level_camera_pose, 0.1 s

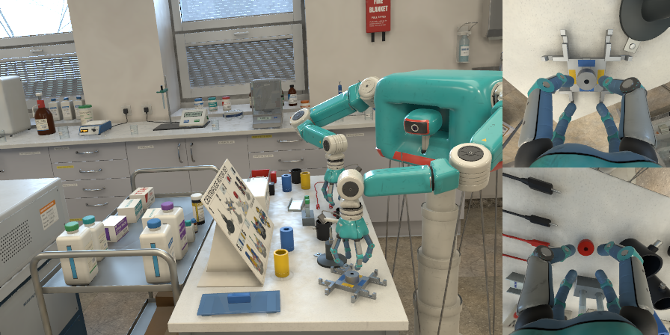R 268 614 1614, -1 100 0, -58 -1 -81, 46, tips 0 -30 123, 30 0 123, 0 30 123, -30 0 123. L 225 603 1124, 1 100 -1, -15 1 99, 51, tips 0 32 123, 32 0 123, 0 -32 123, -32 0 123. Base. Camera 679, -2 28 96, 100 8 0
R567653653499600500442499419046t500500500i500500500m500500500r500500500 L556651531501600499485501599051t500500500i500500500m500500500r500500500 B500500500

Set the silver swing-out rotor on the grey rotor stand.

R567654653499600500442499419047t500499501 Lt500501500
